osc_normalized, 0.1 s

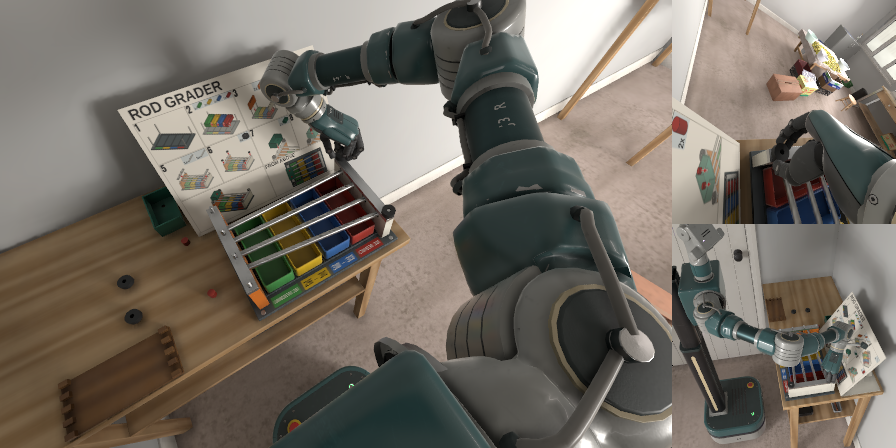R 539 -319 111, 0 1 -100, -55 -83 -1, 22, tips 13 28 124, 24 65 125, 6 65 125, -10 41 59, -21 40 53. Base. Head -32 59. Camera 111 -40 628, 44 -27 -85, -53 -85 0

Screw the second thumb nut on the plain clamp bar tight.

[0.002, -0.002, 0.003, -0.003, -0.004, -0.318, 0.86, 0.000, 0.000, 0.000, 0.000, 0.000, 0.000, 0.000, 0.000, 0.000, 0.000, 0.002, -0.006, 0.000, 0.000, 0.000, 0.000, 0.000, 0.000, 0.000, 0.000]
